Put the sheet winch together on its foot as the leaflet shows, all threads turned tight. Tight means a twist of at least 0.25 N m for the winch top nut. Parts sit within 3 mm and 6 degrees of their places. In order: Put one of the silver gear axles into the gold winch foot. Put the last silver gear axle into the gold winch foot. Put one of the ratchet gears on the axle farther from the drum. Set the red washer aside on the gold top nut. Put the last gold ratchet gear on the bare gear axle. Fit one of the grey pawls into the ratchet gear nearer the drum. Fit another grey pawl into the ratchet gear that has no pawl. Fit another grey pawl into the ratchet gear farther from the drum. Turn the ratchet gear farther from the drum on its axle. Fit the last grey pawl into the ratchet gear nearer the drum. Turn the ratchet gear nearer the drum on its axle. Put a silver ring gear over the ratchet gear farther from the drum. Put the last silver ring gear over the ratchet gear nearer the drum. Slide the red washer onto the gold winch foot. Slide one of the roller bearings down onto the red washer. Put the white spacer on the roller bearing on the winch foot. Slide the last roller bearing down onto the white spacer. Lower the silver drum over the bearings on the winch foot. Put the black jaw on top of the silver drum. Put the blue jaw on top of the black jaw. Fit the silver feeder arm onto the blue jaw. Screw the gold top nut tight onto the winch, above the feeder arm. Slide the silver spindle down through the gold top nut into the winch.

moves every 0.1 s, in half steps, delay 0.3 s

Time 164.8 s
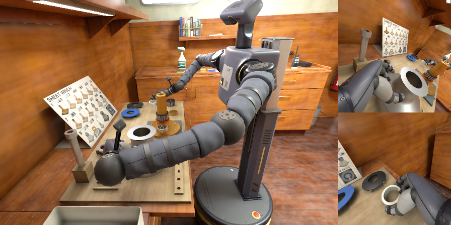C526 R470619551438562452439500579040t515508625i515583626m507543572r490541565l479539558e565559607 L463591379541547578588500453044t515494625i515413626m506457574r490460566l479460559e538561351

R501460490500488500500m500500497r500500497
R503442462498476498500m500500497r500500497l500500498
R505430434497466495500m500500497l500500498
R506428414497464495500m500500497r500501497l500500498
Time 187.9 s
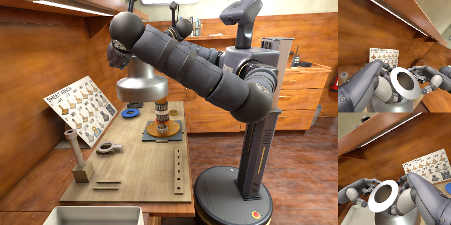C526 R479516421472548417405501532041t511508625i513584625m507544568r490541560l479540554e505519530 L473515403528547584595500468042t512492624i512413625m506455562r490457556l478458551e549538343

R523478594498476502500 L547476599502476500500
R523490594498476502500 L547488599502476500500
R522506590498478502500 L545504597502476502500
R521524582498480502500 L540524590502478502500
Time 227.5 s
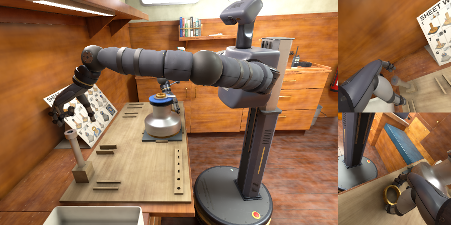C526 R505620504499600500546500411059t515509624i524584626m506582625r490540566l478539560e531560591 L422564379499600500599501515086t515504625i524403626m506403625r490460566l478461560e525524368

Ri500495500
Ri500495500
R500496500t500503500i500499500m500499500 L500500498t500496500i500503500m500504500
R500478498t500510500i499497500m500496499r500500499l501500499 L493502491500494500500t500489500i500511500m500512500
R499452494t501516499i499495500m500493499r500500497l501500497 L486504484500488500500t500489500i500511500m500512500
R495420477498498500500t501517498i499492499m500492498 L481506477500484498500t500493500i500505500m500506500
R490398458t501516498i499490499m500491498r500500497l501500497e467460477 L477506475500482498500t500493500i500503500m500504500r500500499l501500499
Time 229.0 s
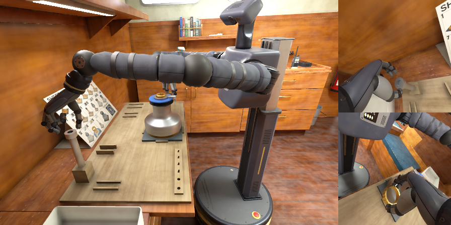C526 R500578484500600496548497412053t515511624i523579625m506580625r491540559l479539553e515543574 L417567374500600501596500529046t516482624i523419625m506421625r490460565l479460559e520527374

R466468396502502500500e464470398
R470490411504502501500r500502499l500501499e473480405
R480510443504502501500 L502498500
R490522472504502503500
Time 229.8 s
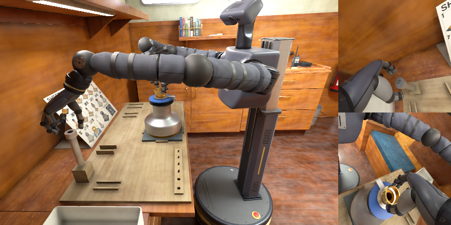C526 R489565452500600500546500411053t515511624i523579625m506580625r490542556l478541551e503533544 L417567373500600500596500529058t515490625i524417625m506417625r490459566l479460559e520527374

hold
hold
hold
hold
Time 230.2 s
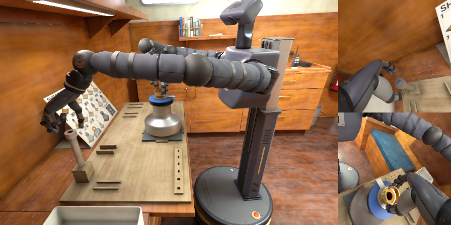C526 R489565452499600500546500411053t515511624i523579625m506580625r490542556l478541551e503534544 L417567373500600500596500529058t515490625i524417625m506417625r490459566l479460559e520527374

L500500500
R500500502
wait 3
R503500505493500507500 L500508500498498500500t500495500i500505500m500505500
R507502509486500514500 L498516502e502498502
R505502509488500511500 L499518504t500495500i500505500
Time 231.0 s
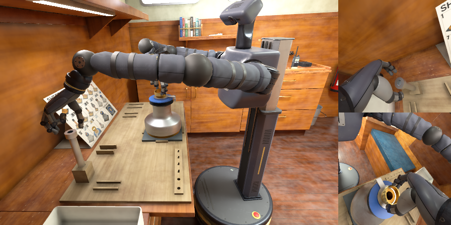C526 R489565452499600500546500411053t515511624i523579625m506580625r490542556l478541551e503534544 L417567374500600500596500529058t515490625i524417625m506417625r490459566l479460559e520527374

R501502504 L499514504t500496500i500505500m500505500
R500504498 L500514500t500496500i500505500
R501506496500500500500 L501512496t500496500i500505500m500504500
R502508498 L500506498t500496500i500505500m500504500
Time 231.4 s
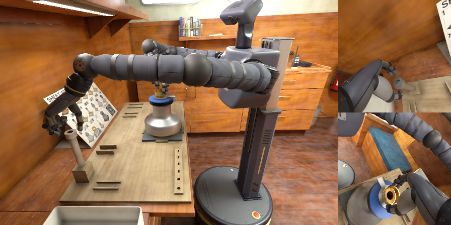C526 R490566453493599493546497411053t515511624i523579625m506580625r490542556l478541551e504535549 L416570374500600499595500530048t515485625i523422625m506422625r490459566l479460559e520527374

R502508502 Lt500495500i500505500m500504500
Lt500495500i500505500m500504500
Lt500495500i500505500m500504500
Lt500498500i500505500m500504501
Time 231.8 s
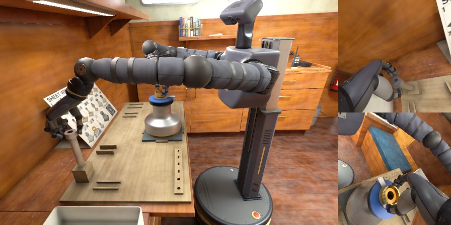C526 R490567453493599493546497411053t515511624i523579625m506579625r490542556l478541551e504536550 L416573373500600500595500530037t515481625i523428626m506427625r490459566l479460559e520528374

Lt500500499i500501500m500504501
Lm500505500
Lt501490499i500504499m500502499
Lt502477495i499511497m500507496r500500497l500500498
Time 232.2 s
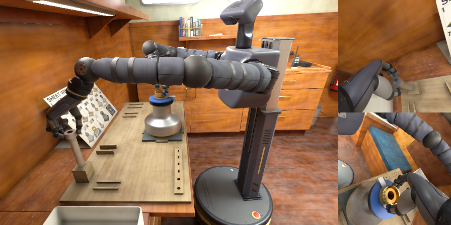C526 R490567453492599492546497411053t515511624i523579625m506579625r490542556l478541551e504536550 L416572374500600500595500530031t515479625i524433626m506432626r490459566l479460559e520528374

Lt503469491i498515496m500511495
Rt503519498i500490499m500491498r500501499l500501500 Li498515495m499513494r500500497l501500497
R500504502500508500500t503521497i500489498 Lt503471490i498516495r500500497
R500504502500516500500m500490498 Lt503471490m499514494r500500497l501499498
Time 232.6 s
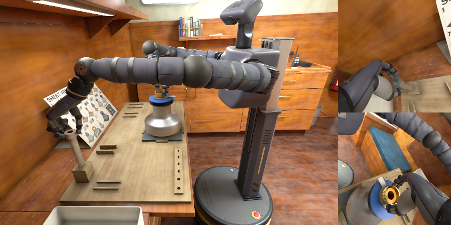C526 R490567453492599492546497411053t515511624i523579625m506579625r490542556l478541551e504536550 L416572374500600500595500530029t515477625i524433626m506433625r490459565l478460558e520528374

R502504502498520498500 Lt503470490i497517495r500500497l500500498
R500504502498526498500t503521497 Lr500500497l500500498
R500504502497550495500e516474532 Lt503469489l500500498
R500504502495576493500 Li497518494r500499497l500499498
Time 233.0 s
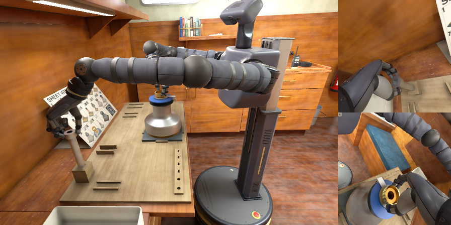C526 R490567453492599492539496408053t515511624i524579625m506579625r490543556l478542551e505536552 L416572374500600500595500530027t515476624i525433626m505434625r490460561l479460556e520528374

R502504502493584493500e530434534 Lt503468489m500514494l500499498
R502504500493580493500
R502504500493578495500
R502504500493578495500 Lr500499499l500499499
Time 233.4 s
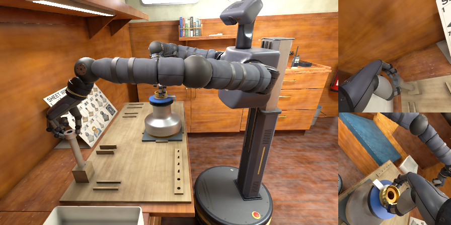C526 R490568453492599493499493400052t515512624i524579625m506580625r490543556l478542551e509526558 L416572374500600500595500530027t515476624i524433626m505434625r490459558l479459553e520528374

R502504502493580493500
R502504500493586493500
R502504500493590495500 Lr499499499
R502502500491594495500t504520498i498487499
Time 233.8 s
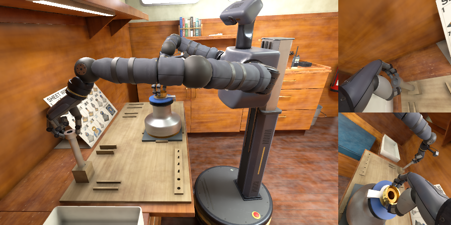C526 R490568453492599493445490417053t514512624i525580625m506580626r490543556l478542551e513514556 L416572374500600500595500530027t514476624i524433626m505434625r490458557l478458552e520528374

R502502500493582495500
R502502500496548499500
hold
R502502500500504500500
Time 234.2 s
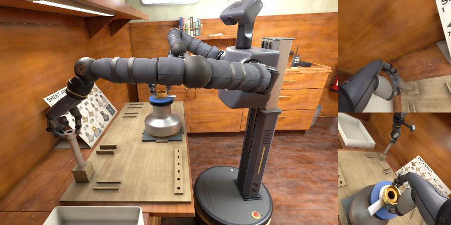C526 R490568453493599493406491468053t515512624i524580625m506580625r490543556l478542551e512507543 L416572374500600500595500530027t514476624i524433626m505434625r490457556l478458551e520528374

hold
hold
R496502497506500497500t503518498i499488498m500490498
R491502493511500493500t501508499i499495499m500495499
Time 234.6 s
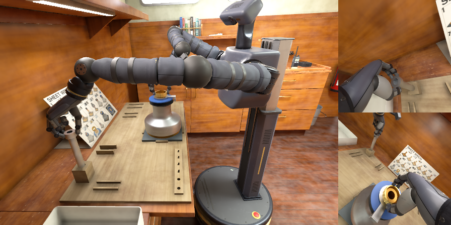C526 R490568453493599493402492481053t516512624i524580626m506580625r490543556l478542551e512507541 L416572374500600500595500530027t514476624i524433626m505434625r490457556l478458551e520528374

R484502482508502499500t500501500i500501500m500501500
R480500471503502505500t501500500i500504501m500504501
R468500465501500506500t502501500i501506500m500505500
R456502468499500504500t501503500i500506500m500505500
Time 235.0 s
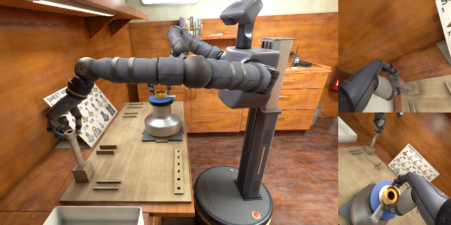C526 R489568453496600498402495481054t515509624i524578625m506578625r490543556l478542551e512506537 L417572374500600500595500530027t514476624i524433626m505433625r490457556l478458551e520528374

R448502485t498504501i500505500m500506500r500499502l500499501e494506485
R445502506t494506500r500498506l501498505 Lt505468489i497519494m501514495
R454502528t490507501r500499505l500499503
R467502546t489508501r500499503l501499505
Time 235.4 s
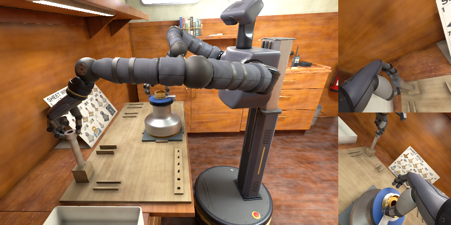C526 R483568445493600498402493481067t521501624i524585626m506584625r490543556l478542551e510507531 L417572373500600500595500530027t514476624i524433626m505434625r490457556l478458551e520528374

R488504559t484506501r500500502l501499504
R510506562t481498500r500500502 L499500508
R536506545t481486500r500500502l500499502
R554506520t483479499r500500502e510488516
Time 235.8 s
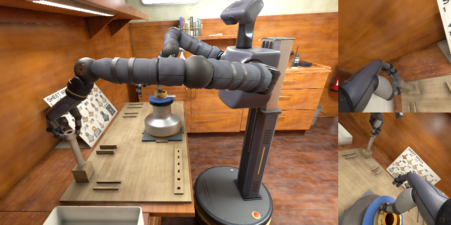C526 R475567449493600498402492483056t531516624i524587626m506587626r490541561l478540556e510509537 L416572373500600500595500530027t516476624i525433626m507434625r490457556l478458551e520528374

R555504485t492476499r500500502l500500501 L505500497
R544502462t498481498r500500502
R521500450t503488499 L501500492
R499500451t508496501r500499501
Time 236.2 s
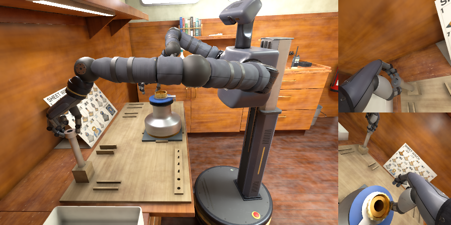C526 R481568457493600498402492482060t503512623i524587626m506587626r490541564l478539559e512507542 L416572375501600499595500530027t515476624i525434626m507433625r490457556l478458551e519528374

R475500462t512502502
R457500476t514508503 L497500504
R446502499t510513502
R445502521t502515501e498506518 L495500503500500500500
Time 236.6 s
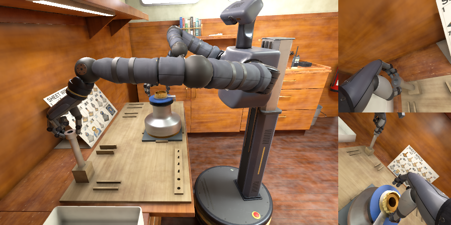C526 R485568448493600498402493481080t503492621i524587626m506587626r490540565l479539559e510507532 L417572374500600500595500530027t515476624i525433626m507433625r490457556l478458551e520528373

R462502543t495514500e503502537
R482502556t488512500e505500549
R508502560
R529502551t477494501 Li496519493
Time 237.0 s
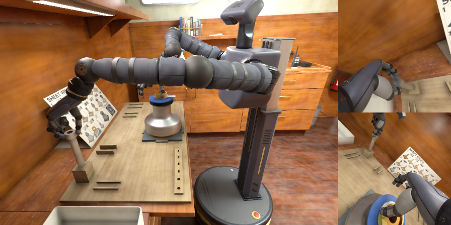C526 R476568446493600498402493482070t532502623i524587626m506587626r490540566l479539559e510509534 L417572373500600500595500530027t515476624i525433626m507434625r490457556l478458551e520528373

R551504527t483482502 L503498506
R559504496t487473502 L504500499
R549504466t497472501 L503500494
R529502448t503480500
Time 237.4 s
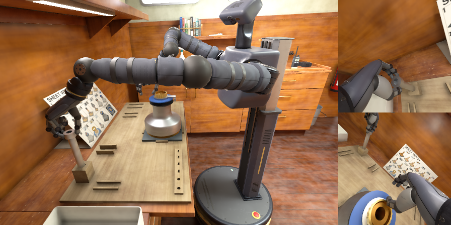C526 R477568457492600498402492483043t514529621i524587626m506587626r490540566l479539559e511508542 L416572374500600500595500530027t515476624i525434626m507434625r490457556l478458551e520528374

R501502446t508491501e497496449 L501500494
R478502455t512498502e496500455
R459500474t514505502
R446502497t510511502 L495500503
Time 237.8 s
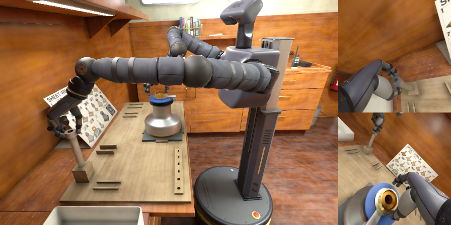C526 R486569450493600498402493481076t501496621i524587626m506587626r490540566l479539559e511507535 L417572374500600500595500530027t515476625i524434626m507434625r490457556l478458551e520528373

R449502519t502514501
R460502541t495514501
R480502554t492512501
R500502561t485508501 L499500506
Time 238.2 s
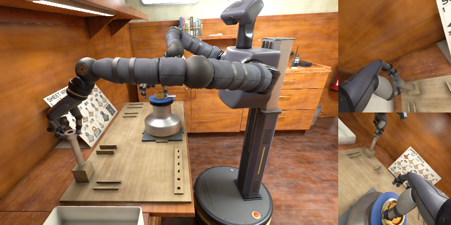C526 R479569445493600498402493482076t526496623i524587626m506587626r490540566l479539559e510509532 L417572373500600500595500530027t515476625i524434626m507434625r490457556l478458551e520528373

R525504554t480497501e512490544
R548502535t479484502
R560506504t481474502
R564504479t484466502 L506500497
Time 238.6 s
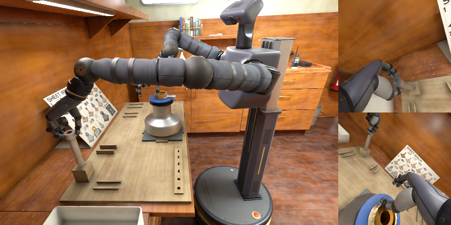C526 R475569453492600498402492484046t531526622i524587626m506588626r490540566l479539559e511508541 L416572373500600500595500530027t515476625i524434626m507434625r490457556l478458551e520528373

R562508472503496490500t492460502
R554516475504496482500t500457501 L505500495
R528520486t507469499 L501500494
Rt512499502
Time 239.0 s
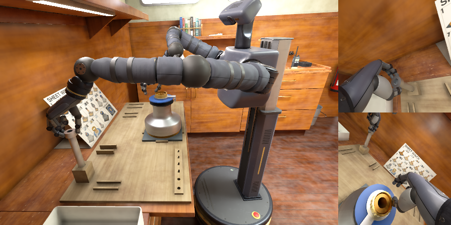C526 R484567455492600498402492482044t497528619i524587626m506588626r490540566l479539559e512506540 L416572375500600499595500530027t515476625i524434626m507434625r490457556l478458551e520528374

R499498506t513512504 L497498506
Rt511515504
R500498500t505509501
L500500498
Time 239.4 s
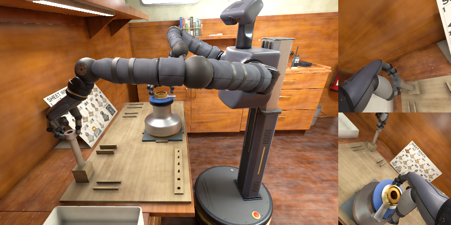C526 R490570452499600500402499481078t507494622i524587626m506588626r490540566l479539559e511507538 L416572373500600500595500530027t515476625i524434626m507434625r490457556l478458551e520528373

hold
hold
hold
hold
